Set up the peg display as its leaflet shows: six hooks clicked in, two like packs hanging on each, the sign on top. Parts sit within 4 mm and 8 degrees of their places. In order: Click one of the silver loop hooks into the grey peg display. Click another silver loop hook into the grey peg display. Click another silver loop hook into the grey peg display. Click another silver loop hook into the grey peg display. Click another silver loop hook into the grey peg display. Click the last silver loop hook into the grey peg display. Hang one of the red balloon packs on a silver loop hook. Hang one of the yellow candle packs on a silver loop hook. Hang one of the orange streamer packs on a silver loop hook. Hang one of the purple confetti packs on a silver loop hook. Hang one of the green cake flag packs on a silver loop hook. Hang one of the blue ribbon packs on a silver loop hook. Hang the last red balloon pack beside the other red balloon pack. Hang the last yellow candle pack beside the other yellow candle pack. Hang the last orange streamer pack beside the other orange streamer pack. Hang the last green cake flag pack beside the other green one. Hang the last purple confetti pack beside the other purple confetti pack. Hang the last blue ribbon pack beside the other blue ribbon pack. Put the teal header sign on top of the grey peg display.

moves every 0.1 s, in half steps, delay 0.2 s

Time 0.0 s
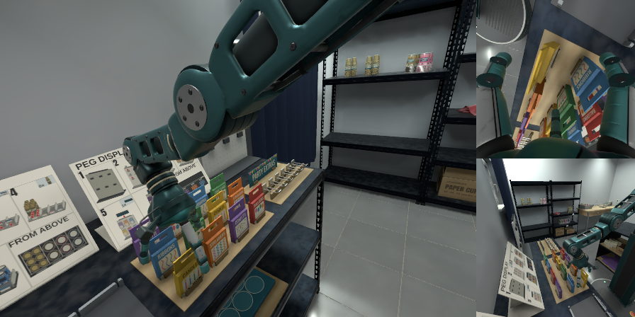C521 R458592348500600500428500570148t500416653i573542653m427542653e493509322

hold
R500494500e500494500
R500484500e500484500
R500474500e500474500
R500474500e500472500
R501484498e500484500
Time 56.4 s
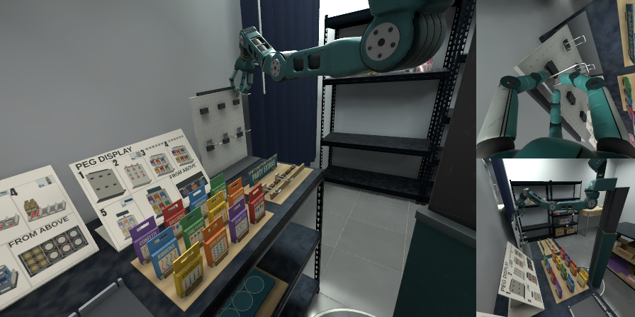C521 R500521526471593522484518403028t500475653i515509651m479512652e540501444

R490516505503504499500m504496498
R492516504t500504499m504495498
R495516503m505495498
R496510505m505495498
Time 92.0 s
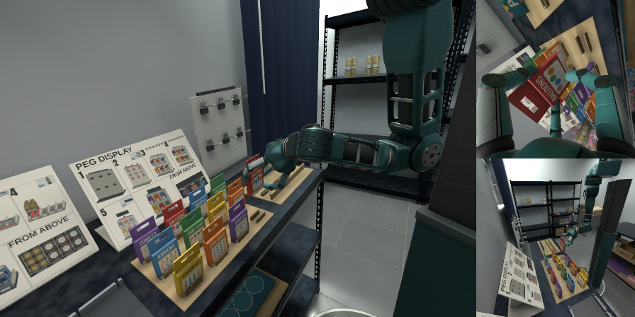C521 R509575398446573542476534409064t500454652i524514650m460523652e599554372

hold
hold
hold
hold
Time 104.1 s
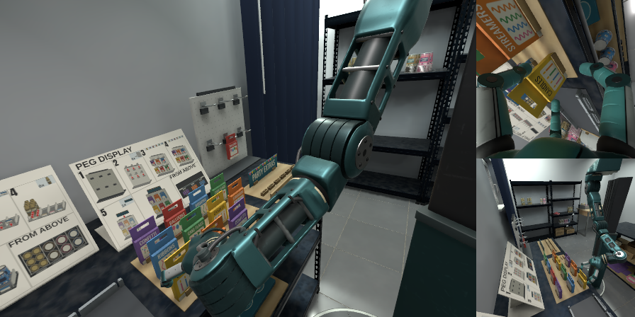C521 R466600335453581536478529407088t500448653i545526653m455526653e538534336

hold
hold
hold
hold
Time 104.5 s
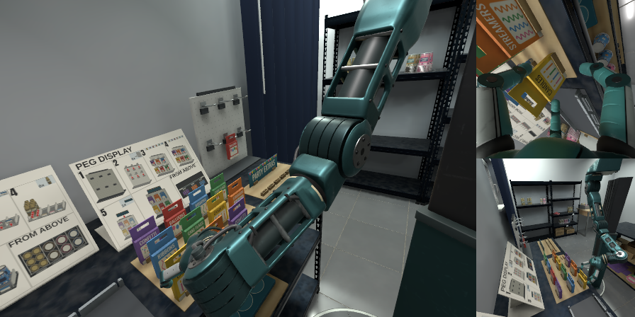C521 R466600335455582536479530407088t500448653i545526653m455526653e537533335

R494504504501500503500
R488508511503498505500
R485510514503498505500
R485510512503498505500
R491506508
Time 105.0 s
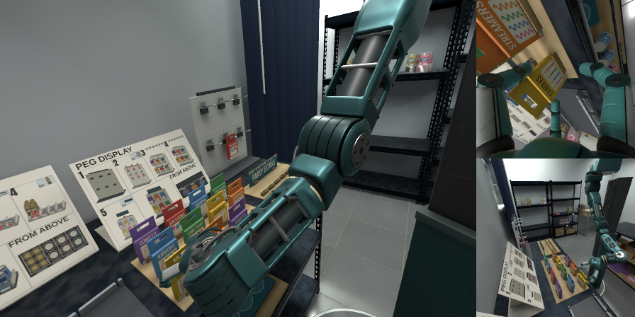C521 R465601336453581537479530407088t500448653i545526653m455526653e536532335

hold
hold
Rt500503500i498499500m502499500
Rt500508500i493496500m507496500
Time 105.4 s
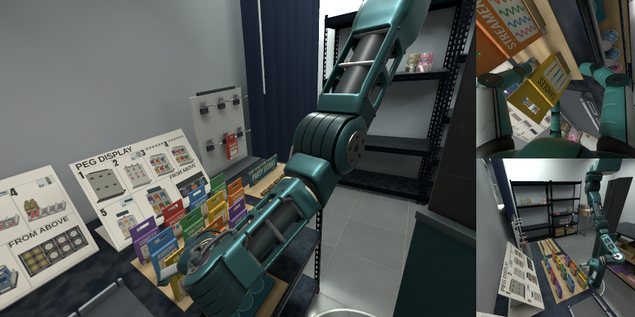C521 R463602338451579537479531407088t500448653i545526653m455526653e534531335

Rt500501500i499499500m501499500
Rt500505499i494496499m506496499
Rt500508499i490494498m511494498
Rt500512498i486492497m515491497
hold
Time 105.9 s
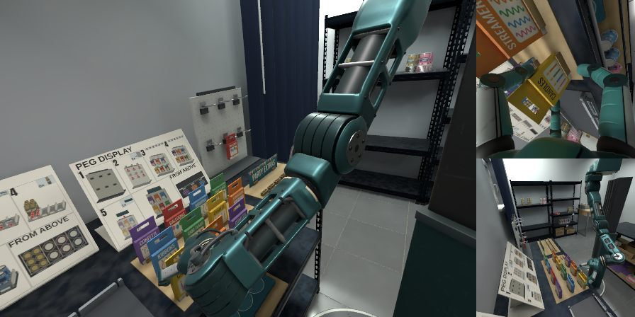C521 R463602338451579537479531407079t500452652i540523652m458524653e534531335

Rt500514498i491495499m517490497
Ri495497499
hold
hold
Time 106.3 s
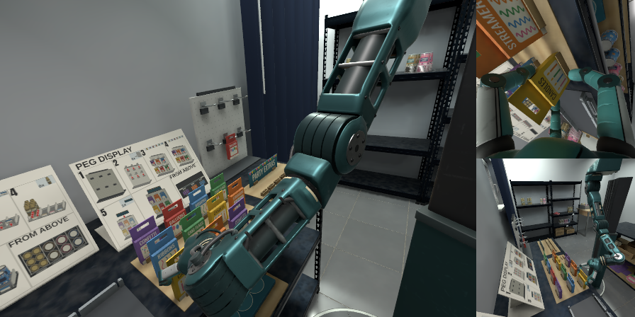C521 R463602338451579537479531407067t500454652i528516650m459523652e534531335

R501482498
R501458498503498499500
R500432500502492501500
R501414503500488500500
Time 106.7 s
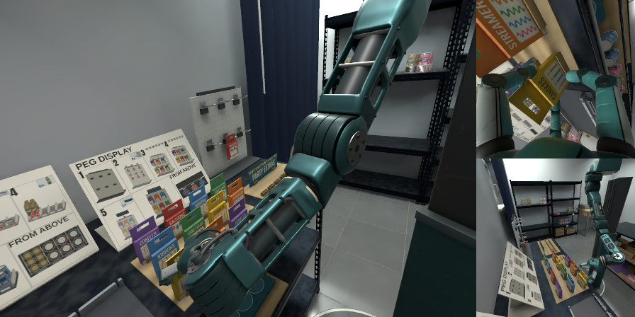C521 R463599337451579537479531407064t500455652i525514649m459523653e537533336

R502400507500486500500
R503392516500484500500
R509404543502486501500
R514422572502490501500
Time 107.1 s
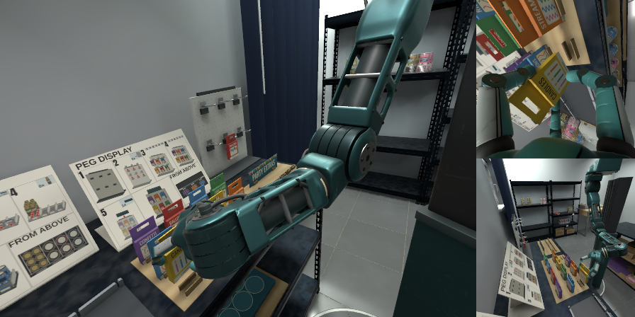C521 R463584338449579533486531406064t500455652i525514649m459523653e543539341

R517450596
R519472607
R522490612500504500500
R522496612
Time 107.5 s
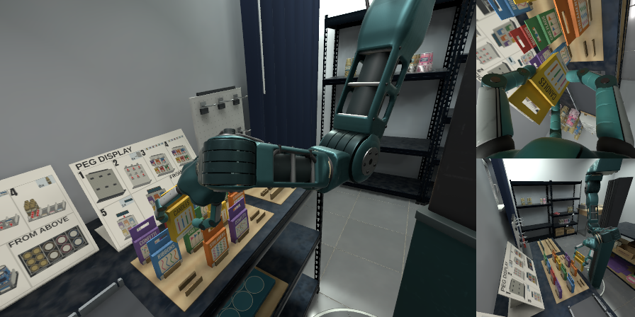C521 R466567351447580529494531405064t500455652i525514649m459523653e550544350

R522498612502504501500
R522500612502506501500
R523500611500506500500
R522498612
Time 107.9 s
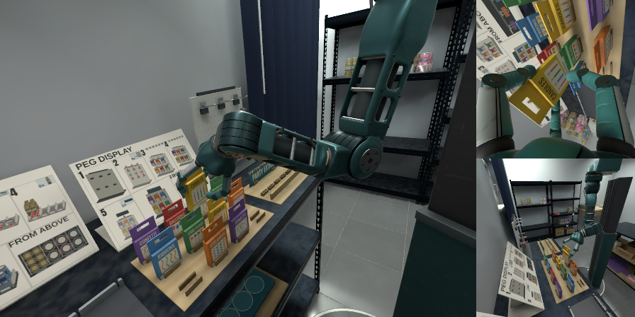C521 R470566375448580530492531405064t500455652i525514649m459523653e558548360

R522498612500504500500
R522500612502506501500
R522498612502506501500
R522500612500506500500
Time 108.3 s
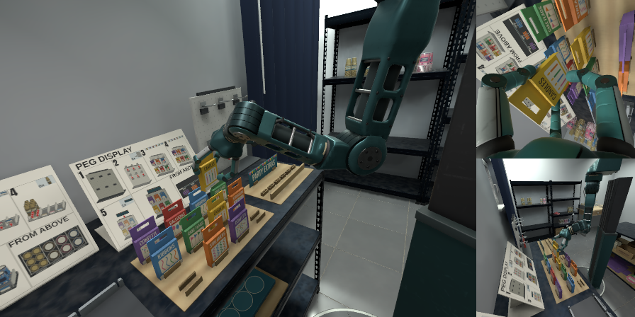C521 R475566398449580531489530405064t500455652i525514649m459523653e564550367

R523500611
R522498612502504501500
R522498612502506501500
R520500612500506500500
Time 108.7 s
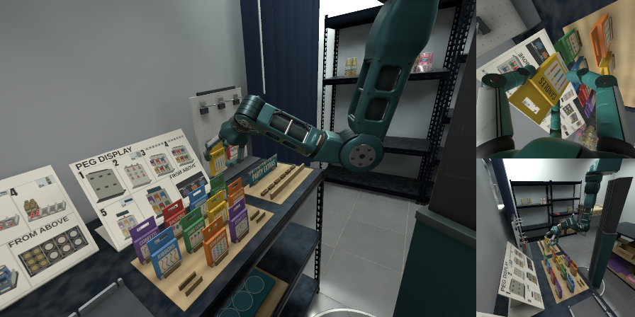C521 R480566422450580532486529405064t500455652i525514649m459523653e565550371

R518502611501504498500
R516508611501504498500
R510520604500506500500
R500532595
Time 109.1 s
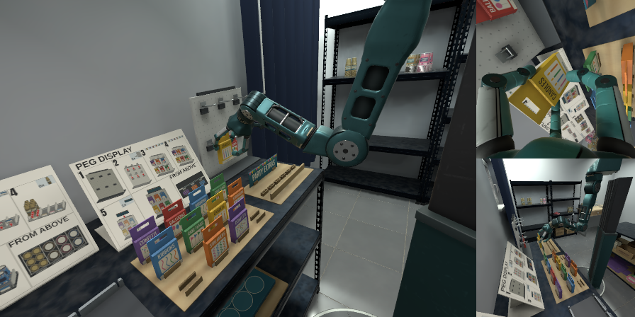C521 R485566449452581534483529406064t500455652i525514649m459523653e561548380

R484548573
R473562550
R472560529
R476548515
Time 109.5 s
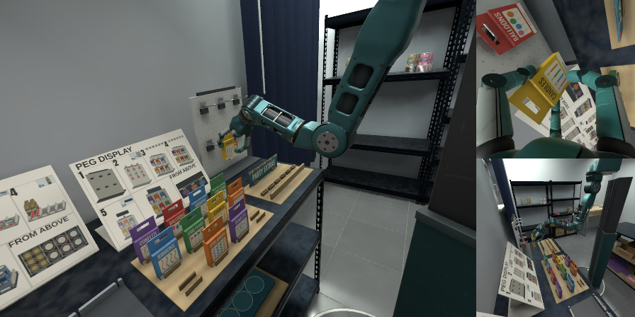C521 R484574467452581534481529406064t500455652i525514649m459523653e556545388

R485526508
R495510503
hold
hold
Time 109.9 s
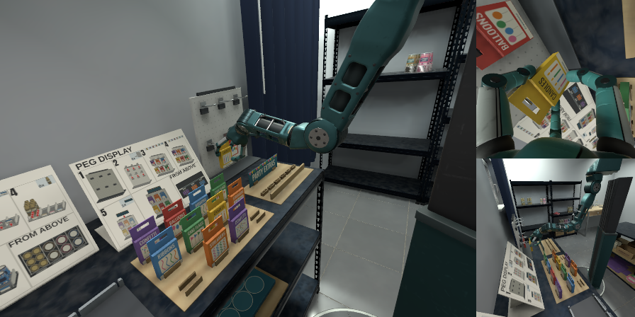C521 R480582470452581535481529406064t500455652i525514649m459523653e554544390

R490502505502502501500
R481504513
R478504516
R480506515
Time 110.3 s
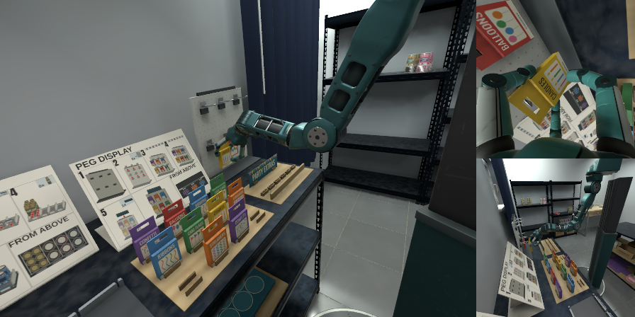C521 R479582471452580536480530407064t500455652i525514649m459523653e553544390

R483508513
R483508513502500501500
R477504518
R475502519
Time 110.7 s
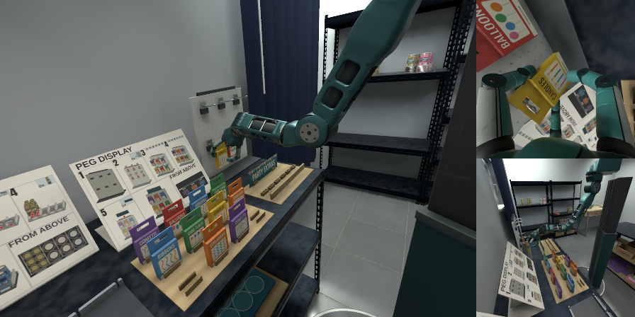C521 R475584475452580536480530407064t500455652i525514649m459523653e549542393

R477500518
R483502513
R491502508
hold
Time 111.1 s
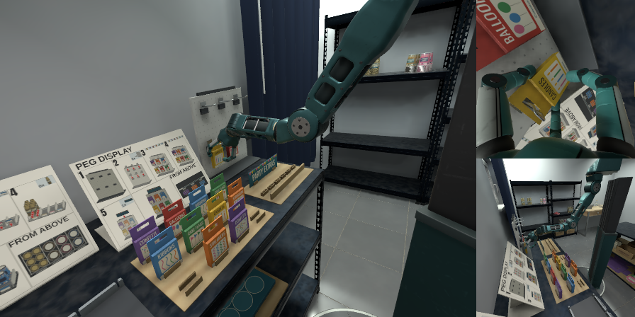C521 R470585478452580536480531407064t500455652i525514649m459523653e545538397

hold
hold
R500502500t500510498m513493498
Rt500503500m504498500
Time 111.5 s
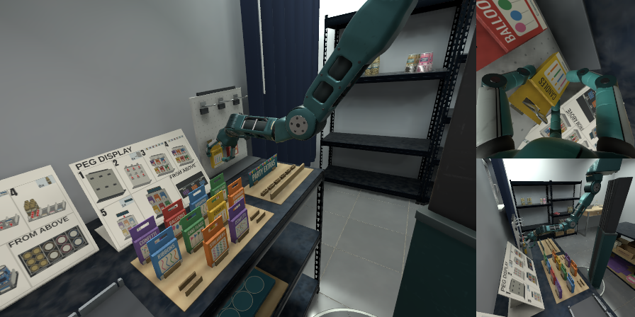C521 R470585479452580536480531407064t500455652i525514649m459523653e543537398

Rt500499500m499500500
R500500500t500499500i501501500
Rt500498500i502501500m499501500
Rt500498500i503502500m499501500
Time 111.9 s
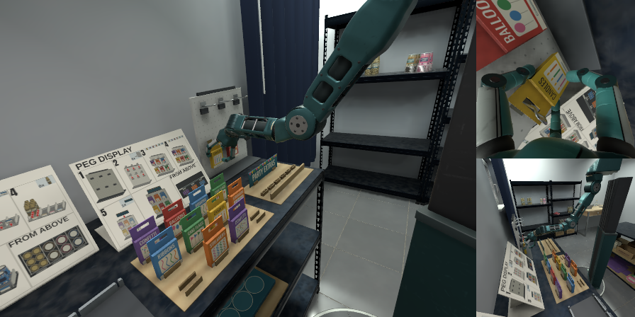C521 R470585479452580536480531407067t500453653i525514649m457525653e543537398

Rt500495500i508504501m496502500
Rt500493500i515509503m494503500
Rt500496500i516509503m496502500
Rt500500499i512507502m499500500
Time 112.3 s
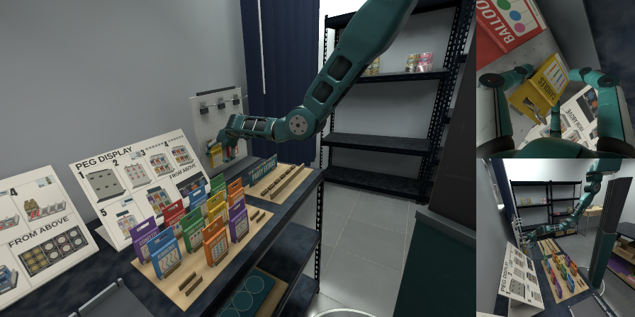C521 R470585479452580536480531407079t500448653i533519650m454527653e543537398

R511496491t500502500m502499500
R525488481498498499500
R542474468
R554454459
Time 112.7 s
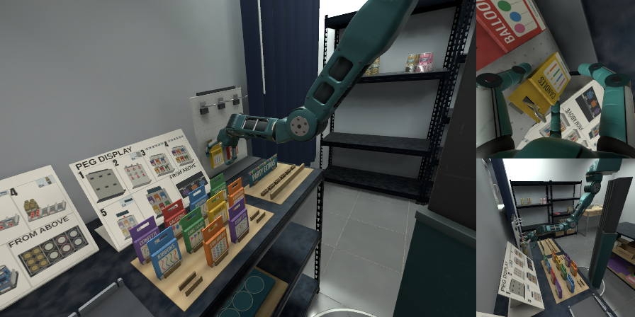C521 R471585478452580536481531407089t500447652i544525652m453527653e544538398

R555450440499500502500
R548452423
R535464406499498502500
R520478395501496503500
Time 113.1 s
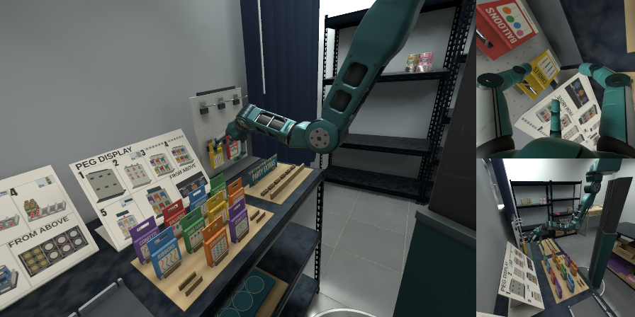C521 R482576467451580536481530407088t500448653i544526652m454527653e554544389

R507490389501494503500
R499496388
R496500389501496503500
R495502389501494503500
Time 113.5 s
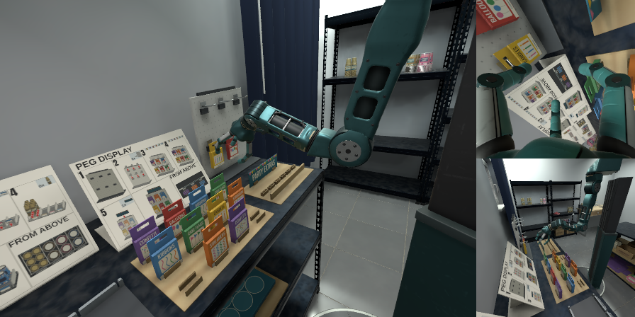C521 R486571445449579535483531406088t500448653i544526652m454527653e565549377

R495502387501494503500
R495500387499494502500
R495500387499496502500
R495500387501496503500
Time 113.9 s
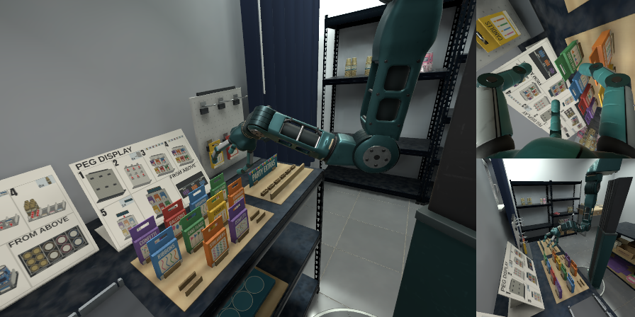C521 R485571422447577535485532406088t500448653i544526652m454527653e573551369

R495502387501494503500
R495502389501494504500
R495502389499494502500
R493502386499494502500
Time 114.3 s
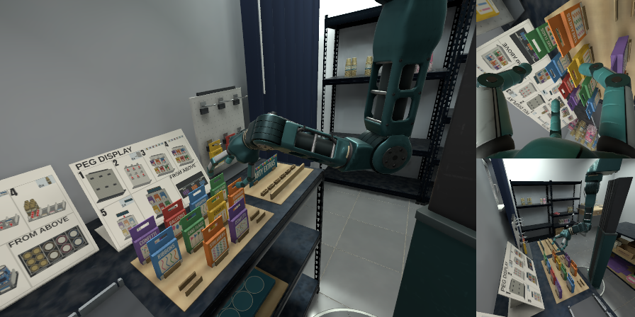C521 R484571398444576534488533406088t500448653i544526652m454527653e577551367

R493502386501496503500
R493506386501496503500
R493518393501500503500
R495532401499504502500
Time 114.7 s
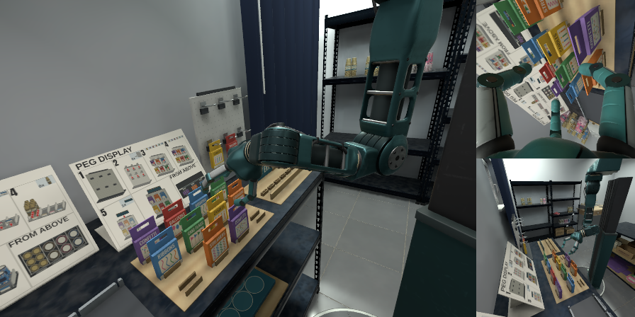C521 R483571375442574533490534406088t500448653i544526652m454527653e574551366

R496552429499510502500
R497570459500516500500
R497568484500518500500
R497554495498514499500
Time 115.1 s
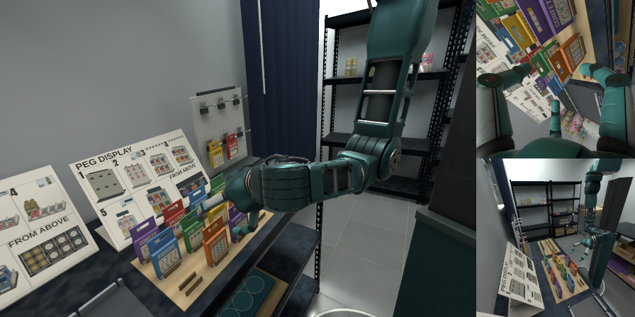C521 R483580357442573537484534407088t500448653i544526652m454527653e567550359

R500534500498508499500
hold
hold
hold
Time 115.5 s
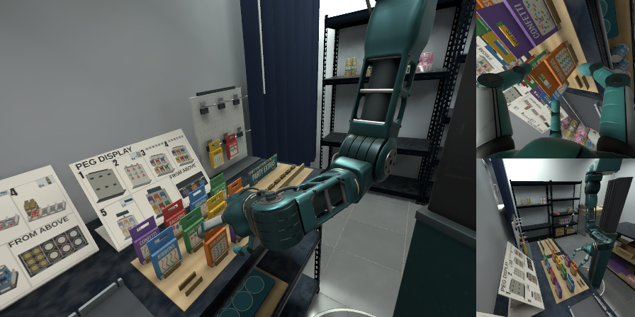C521 R482590356446573542476534409088t500448653i544526652m454527653e562549355

R494520504
R489538509
R486546510
R487546508t500503500i498499500m502499500
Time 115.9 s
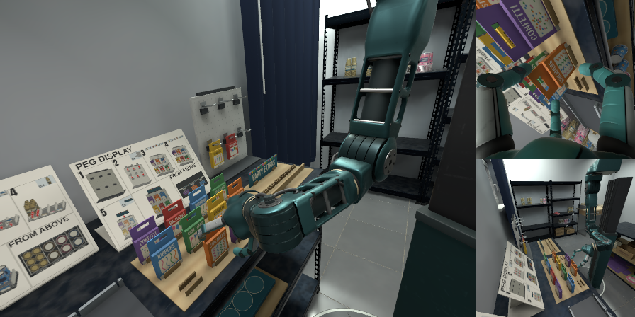C521 R482592357446573541476534409088t500448653i544526652m454527653e562548355

R491540508t500508500i493496500m507496500
R494530504t500503500i499499500m502499500
R497516503500500500500t500504499i494497499m506497499
Rt500508499i490494498m510494498
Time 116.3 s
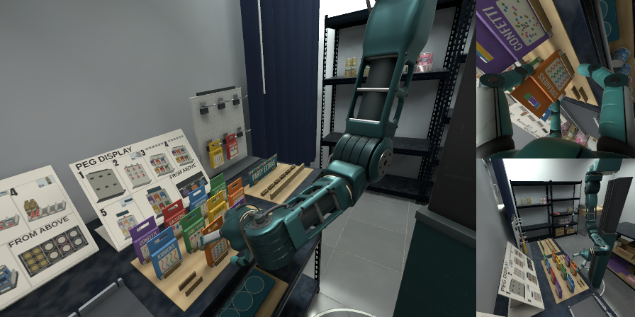C521 R479601359446573542476534409080t500452653i541524653m457525653e559548354

R500500500t500512498i486492497m515491497
hold
Rt500514498i491495498m517490497
hold
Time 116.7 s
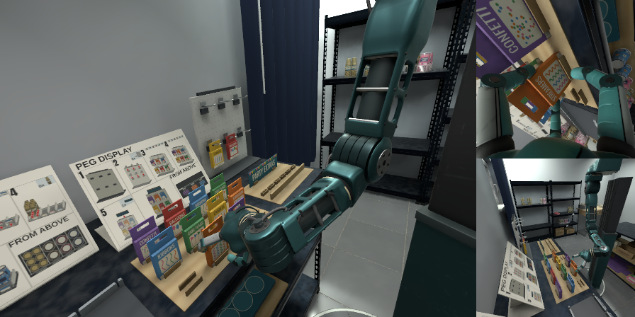C521 R479602359446573542476534409069t500454652i530518650m459524652e558547354

R500498500
R502482501
R501460503502500501500
R501434503
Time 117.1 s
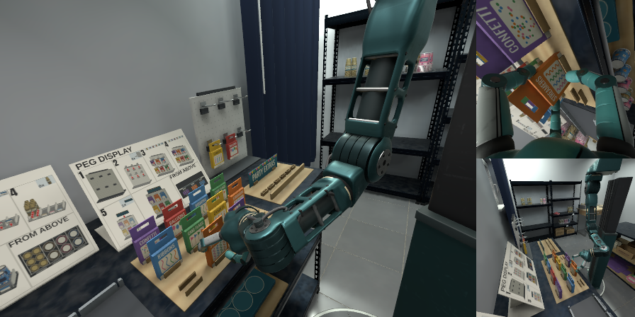C521 R479602359446573542476534409064t500455652i524514649m459524652e559548354

R500414500
R501402503
R501396511
R506400533
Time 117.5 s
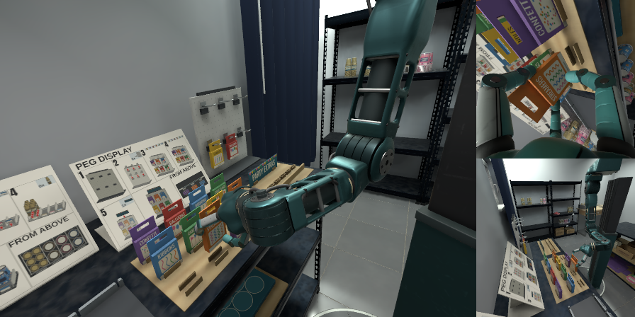C521 R479587359446573542476535409064t500455652i524514649m459524652e561548356

R510412558
R517432583
R521450597
R523464604
